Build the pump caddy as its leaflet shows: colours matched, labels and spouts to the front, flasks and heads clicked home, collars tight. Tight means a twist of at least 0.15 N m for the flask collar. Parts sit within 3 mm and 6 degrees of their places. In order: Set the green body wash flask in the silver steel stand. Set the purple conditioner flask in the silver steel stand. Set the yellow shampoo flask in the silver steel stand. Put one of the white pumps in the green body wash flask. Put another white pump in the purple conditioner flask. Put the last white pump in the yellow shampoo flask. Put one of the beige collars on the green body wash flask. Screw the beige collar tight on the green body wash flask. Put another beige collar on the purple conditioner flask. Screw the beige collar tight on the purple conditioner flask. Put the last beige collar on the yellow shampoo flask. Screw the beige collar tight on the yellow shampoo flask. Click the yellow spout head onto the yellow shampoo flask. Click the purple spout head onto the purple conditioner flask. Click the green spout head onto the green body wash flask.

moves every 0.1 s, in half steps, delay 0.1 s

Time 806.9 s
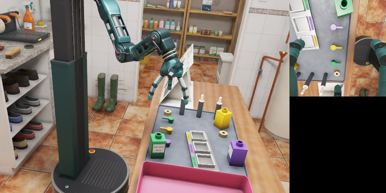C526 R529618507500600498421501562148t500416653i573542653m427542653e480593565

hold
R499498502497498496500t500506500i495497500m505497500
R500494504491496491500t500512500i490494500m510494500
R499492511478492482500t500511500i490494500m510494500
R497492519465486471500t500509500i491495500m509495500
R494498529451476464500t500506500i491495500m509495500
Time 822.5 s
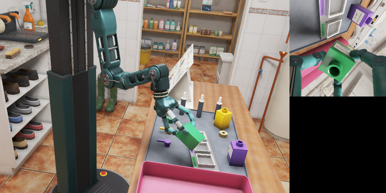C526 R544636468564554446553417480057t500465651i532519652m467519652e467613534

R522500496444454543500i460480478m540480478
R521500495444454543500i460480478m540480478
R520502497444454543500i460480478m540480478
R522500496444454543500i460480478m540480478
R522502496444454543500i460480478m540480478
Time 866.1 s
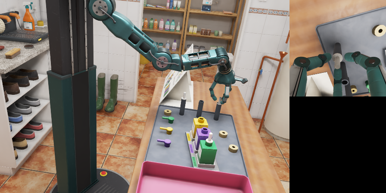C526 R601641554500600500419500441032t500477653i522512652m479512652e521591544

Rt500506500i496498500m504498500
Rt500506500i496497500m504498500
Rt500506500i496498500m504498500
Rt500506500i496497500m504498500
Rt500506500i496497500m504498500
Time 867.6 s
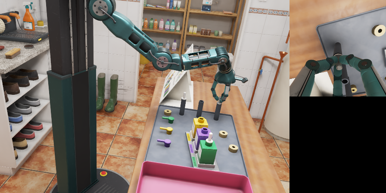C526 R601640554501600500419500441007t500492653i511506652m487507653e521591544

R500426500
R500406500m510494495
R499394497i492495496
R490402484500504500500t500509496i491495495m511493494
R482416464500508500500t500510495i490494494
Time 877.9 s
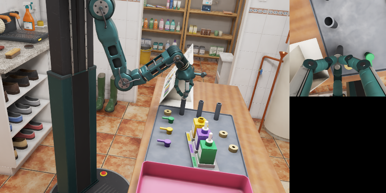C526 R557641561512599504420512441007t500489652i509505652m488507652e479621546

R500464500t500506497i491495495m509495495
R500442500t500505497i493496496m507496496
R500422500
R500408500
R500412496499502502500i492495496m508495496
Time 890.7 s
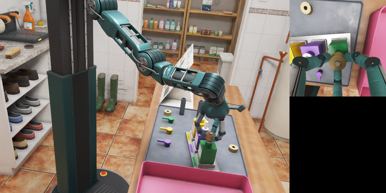C526 R566634461506600506442509419033t500475652i521512652m478512652e506578490

R501522498i491493496m509493496
R501516498i491493496m509493496
R500510500501504498500i491493496m509493496
R500504500499528497500i491493496m509493496
R500502500500554500500i491494496m509493496
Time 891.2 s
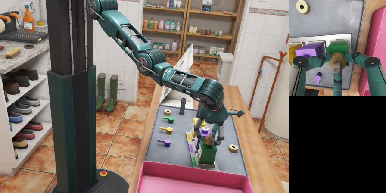C526 R566639461507600507440509421033t500475652i521512652m478512652e506578490

R500502500500582500500i492494496m509493496
R499502502500602500500i492494496m509493496
R499502502500610500500i492494497m509493496
R499502502500612500500i492494497m509493496
R501502503500610500500i492494497m509493496
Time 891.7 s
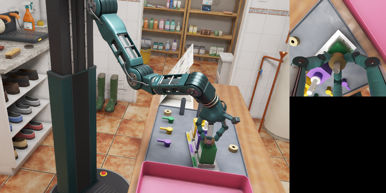C526 R566639461509600500401509489033t500475652i521512652m478513652e498598502

R502502501499604497500i492494496m509493496
R502500501499568497500i492494496m509493496
Ri492494496m509493496
Ri492493496m509493496
Ri491493496m509493496
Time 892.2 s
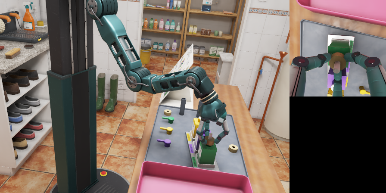C526 R566639461509600495412510546033t500475652i521512652m478513652e497605511

Rt500506498i493495497m507494497
Rt500502499i498498499m502498499
R501502498500496500500t500499500i501500500m499500500
R501502498500492500500t500499500i501501500m499501500
R500500500499486502500t500498500i501501500m499501500
R500502500497458510500t500497500i502501500m498501500
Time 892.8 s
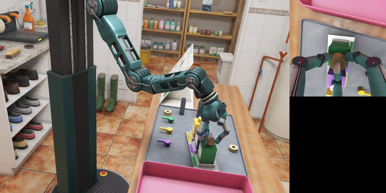C526 R566639461508600495410510542037t500474652i523513652m476514652e497604511

R502502501492428516500t500497500i502501500m498501500
R504502502485406521500i503501500m498501500
R501502503479396523500i503502500m498501500
R501502503481392515500t500499500
R500500500490392506500
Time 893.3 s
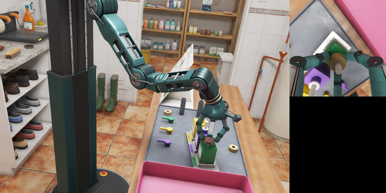C526 R566640461498599485404494472043t500470652i526515652m474515652e500599506

R497500496497394501500t500499500
R497500496500392500500
R499500497500392500500
R499498497500400500500
R500498500500436500500
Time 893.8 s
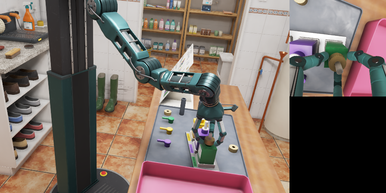C526 R566640461512598487468491406045t500469652i527516652m473515652e505589498

R499498502500474500500
hold
hold
R501500498500508500500t500501500i498499500m502499500
R503500499500520500500t500507500i493496500m507496500
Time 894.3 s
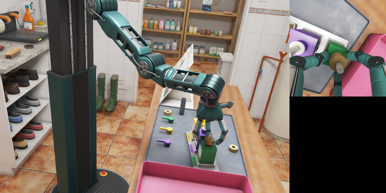C526 R566640461515598489487491401045t500469652i527516652m473515652e507583495

R502502501500548500500t500511500i490494500m510494500
R502502501500574500500t500511500i491495500
R502500501500592500500t500500499i499499499m502499499
R502502501500602500500t500503497i495497496m506497496
R503504499501608498500t500506496i491495494m510494494
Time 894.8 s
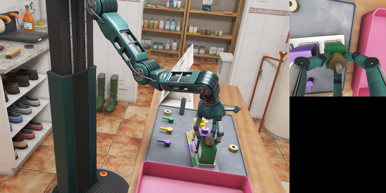C526 R566640461506598483436491424035t500473653i522513653m478513653e504591500

R504502500501608498500m509495495
R504500500500606500500t500507497i493496497
R504500500498606499500t500505498i495497498m507496497
R504500500498606499500t500506498i494496498m508495497
R503498499498600499500i493496497m509494496
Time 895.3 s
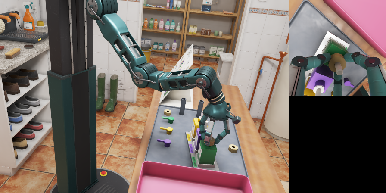C526 R566640461490599486401492509034t500474651i521512651m478513652e503598508

R504498497498566499500
hold
hold
Rt500504498i496498498m504497498
Rm504497498
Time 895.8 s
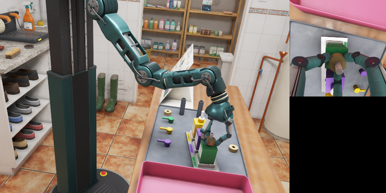C526 R567640461486599490411492545034t500474652i521512652m479512651e505597510

Rm504497498
R499502502t500504499m505496499
hold
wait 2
Rt500503499i497498499m503497498
R500502500502496501500t500501500i499499500m501499500
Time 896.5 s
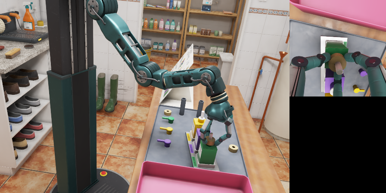C526 R566640461486599490411492545035t500473652i522512651m478512652e505598510

R499500502500492500500t500499500i501500500m499500500
R499500502500486500500i501501500m499501500
R499502502500458500500t500498500i502501500m498501500
R498500499500426500500t500498500i502501500m498501500
R498500499500406500500t500498500
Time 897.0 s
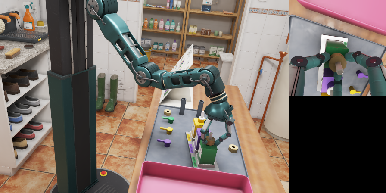C526 R566640461488598487403492525039t500471652i524514652m477513652e503599509

R497500501500398500500t500499500i501501500m497501500
R496500498500394500500t500499500i502501500
R496498498500392500500m498501500
R499498497500392500500
R499500497500394500500t500499500i501501500m499501500
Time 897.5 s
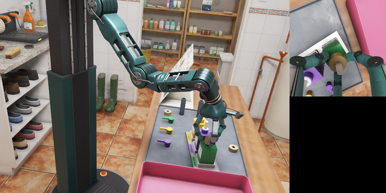C526 R566640461501598482417491445044t500470652i526515652m474515652e502597504

R499500497500394500500
R498500499502400501500
R500498500502436501500
hold
R500500500500496500500
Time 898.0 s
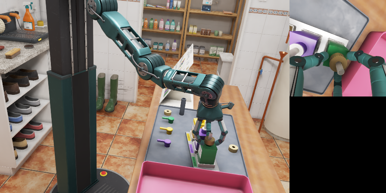C526 R566640461514598489485491401046t500469652i527515652m473516652e507584495

hold
hold
R500500500
hold
R500500500500504500500t500505500i496498500m504498500
R500500500500512500500t500510500i492495500m509495500
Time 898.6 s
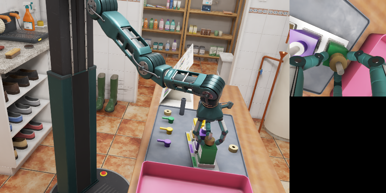C526 R566640461515598490487491401046t500469652i527515652m473516652e507583495

R500500500500532500500t500511500i491495500m510494500
R502500501500560500500t500499500i499500500m501499500
R501502503500584500500t500502498i496498497m504498497
R501502503500598500500t500505497i491495495m508495495
R504502502500604500500t500508497i490494496m509495496
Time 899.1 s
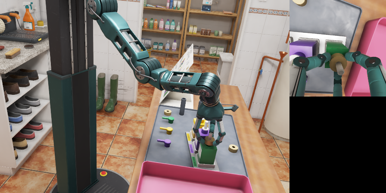C526 R566640461509598485450491414036t500474652i523513652m478513653e504591499

R504500502501606498500i491495496
R502500501501608498500t500506498i493496497m507496497
R502500501500608500500t500507497i492495496m508495496
R503500499500606500500
R503500499500606500500i492495497
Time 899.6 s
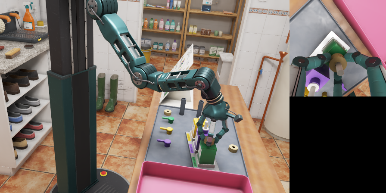C526 R566640461493599485401491490034t500475652i522513651m478513652e502599507

R503500499498584499500m508495497
R502498501498544499500
Rt500505498i494496497m506496497
Rt500503499i495497498m505497498
hold
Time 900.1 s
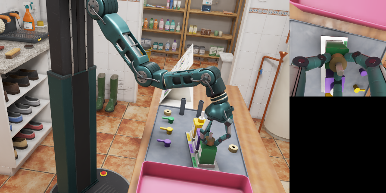C526 R567640461487599491411492545034t500475651i522513652m478513651e505598510

R500500500t500502499i498498499m502498499
R500500500500498500500t500501500i499500500m501500500
R500500500500494500500t500499500i501500500m499500500
R500500500500492500500t500499500i501501500m499501500
R497500501500474500500t500498500i502501500m498501500
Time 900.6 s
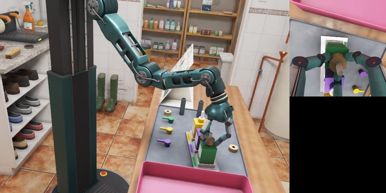C526 R567640461487599490410492542037t500473652i523513652m477513652e505598510

R497500501500442500500i502501500m498501500
R497500501500414500500
R497500501500400500500
R497500501500394500500t500498500i501501500m499501500
R498500499500392500500i502501500m498501500
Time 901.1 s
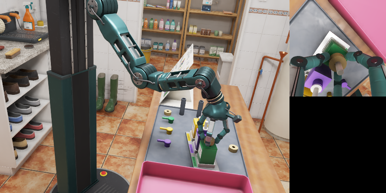C526 R566640461495598483402492481041t500472652i525514652m475514652e502599508

R499500497500392500500t500498500
R497500496500394500500
R498500499500394500500m499500501
R499498497500394500500
R498498499502416501500t500499500
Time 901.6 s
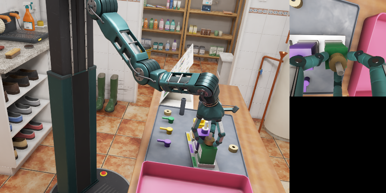C526 R566641461511598485460491409045t500469652i527515652m473516652e504591499

R500498500502456501500
hold
hold
hold
hold
hold
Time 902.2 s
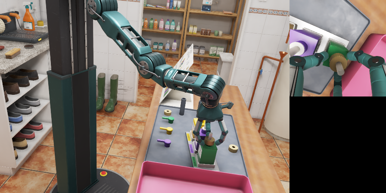C526 R566640461514598490487492401046t500469652i527515652m473516653e507583495

R501500498
R502500496
hold
hold
hold
R499500502500508500500t500504501i496498501m506497500
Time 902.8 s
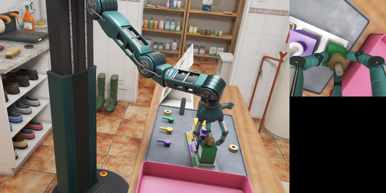C526 R566640461514598490487492401046t500469652i527515652m473516653e508582494

R499500502500520500500t500510501i491495501m510494500
R500500500500546500500t500511500i490494500m510494499
R502500501500572500500t500502499i497498499m504498499
R503502504500592500500t500504497i494496496m507496496
R504502502500602500500t500507496i490494494m511494494
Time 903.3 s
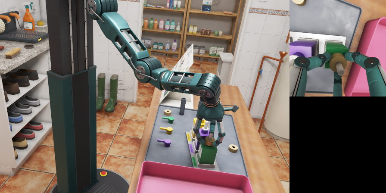C526 R566640461509599485450491414035t500474653i522513653m478513653e505588498

R504500502501606498500t500509496m511494494
R502500501499606497500m510494495
R502500501498606499500
R503500499500608500500t500508497
R503498499500608500500
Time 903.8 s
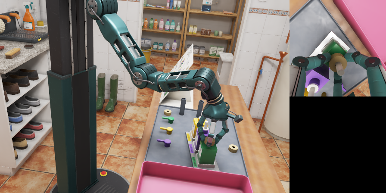C526 R566641461493599484401492489033t500474652i522513652m479512652e502598507

R503500499500600500500
R503498499498564499500
R502498501498526499500
hold
hold
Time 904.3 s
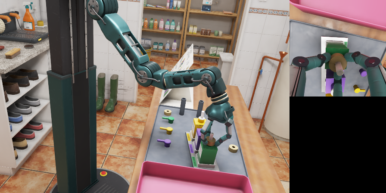C526 R567640461486599491411492546033t500474652i522512652m479512652e506597510

hold
hold
hold
R497500501
hold
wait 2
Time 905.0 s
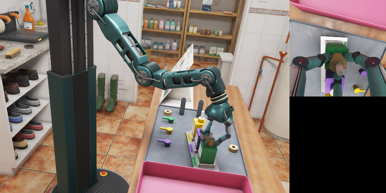C526 R566641461486599490411492545033t500474652i522512652m479512652e505598510

R500498500500498500500t500506498i493495497m507495497
R500498500500496500500t500502499i498498499m502498499
R500500500500494500500t500499500i501500500m499500500
R499500502500486500500t500499500i501501500m499501500
R499500502500458500500t500498500i502501500m498501500
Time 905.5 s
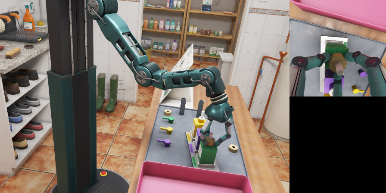C526 R566641461487599490410492542036t500473652i523513652m478513652e505598510

R497498501500426500500t500498500i502501500m498501500
R497500501500406500500t500497500i503501500m498501500
R497500501500396500500t500499500m498501500
R498500499500394500500t500499500i502501500m497502500
R499500497500392500500
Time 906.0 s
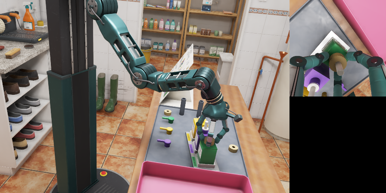C526 R566641461496598483405491471042t500470652i526515652m475514652e502599507

R498500499500392500500t500499500
R496500498500394500500
R499500497500394500500
R499498497502400501500
R500498500502436501500
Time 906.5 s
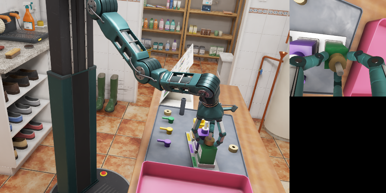C526 R566641461512598486468491406045t500469652i527515652m473515652e504589498

hold
R499500502500496500500
R500498500
hold
hold
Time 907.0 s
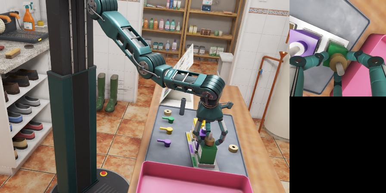C526 R566640461515598490487491401045t500469652i527515652m473515652e507583495

hold
hold
hold
R501500498
hold
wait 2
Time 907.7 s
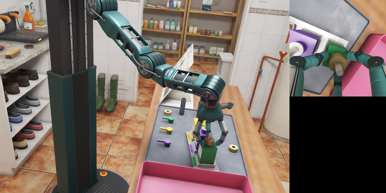C526 R566640461515598489487491401045t500469652i527515652m473515652e507582495

R499500502500508500500t500503500i498499500m502499500
R499500502500520500500t500508500i493496500m507496500
R502500501500546500500t500512500i490494500m510494500
R502500501500572500500t500501500i498499500m502499500
R502502501500592500500t500503498i495497497m505497497
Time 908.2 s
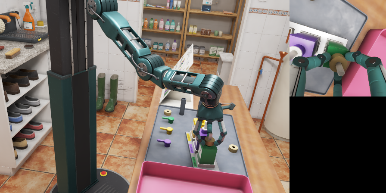C526 R566640461512598487471491405035t500475653i522513653m477513653e506586496

R502502501500602500500t500506496i491495495m509495495
R504502502501606498500t500509496i490494495m510494495
R504500502501608498500t500508497
R504500502500608500500
R502500501500606500500
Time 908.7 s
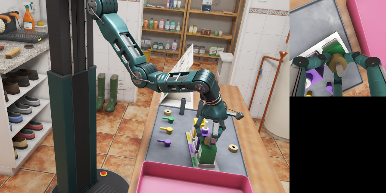C526 R566641461498599483408492462034t500475652i521512652m478513652e502597505

R503500499498606499500
R503500499498600499500
R503498499498564499500
R502498501498526499500
R500500500500504500500
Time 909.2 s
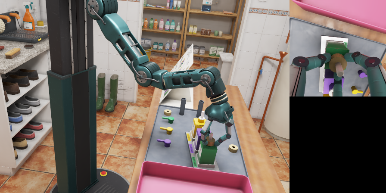C526 R567641461486599490410492543034t500475652i521512652m478513652e505597510

hold
hold
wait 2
R497500501
hold
hold
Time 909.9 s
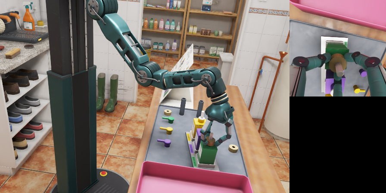C526 R567641461486599490411492545034t500475652i521512652m478513652e505597510

hold
R499498502500498500500t500506498i494496497m507495497
R499498502500496500500t500502499i498499499m502498499
R500500500500494500500t500499500i501500500m499500500
R500500500500486500500t500499500m499501500
R499498502500458500500t500498500i501501500m498501500
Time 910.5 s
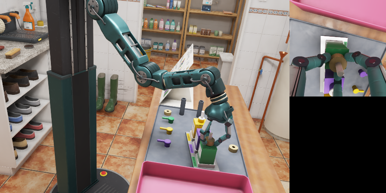C526 R566641461487599490410492543036t500474652i522513652m477513652e505598510

R497500501500426500500t500498500i502501500m498501500
R497500501500406500500t500497500i503502500m498501500
R497500501500396500500
R498500499500394500500t500498500i502501500m498501500
R499500497500394500500
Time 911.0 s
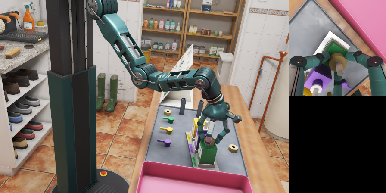C526 R566641461495598483402491480042t500470652i525515652m475515652e502599507

R498500499500394500500t500499500i501501500
R496500498500392500500
R497498496500392500500
R499498497501400498500
R500498500503436499500
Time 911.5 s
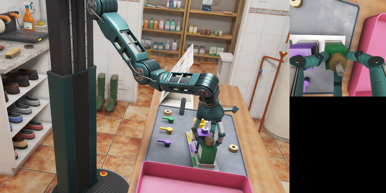C526 R566641461512598486469491406045t500469652i527515652m473515652e506586496

hold
R500500500499496502500
hold
hold
R500500500500510500500t500502500i498499500m501499500
